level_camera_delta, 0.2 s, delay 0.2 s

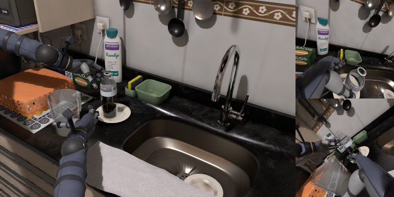R -256 544 787, -68 21 70, 72 0 70, 96, tips 15 -26 115, 21 120 115, 4 120 117, -13 121 113, -28 116 93. L -172 477 938, 71 65 -26, -31 -5 -95, 92, tips 15 7 124, 22 -100 126, 4 -99 125, -13 -99 122, -27 -97 106. Camera 635, 1 51 86, 100 -3 0

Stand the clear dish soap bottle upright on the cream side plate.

R545485454500500500500t500500500i500500500m500500500r500500500l500502499 L463478513500500500504t500502500i499498500m500496500r500496500l499495498
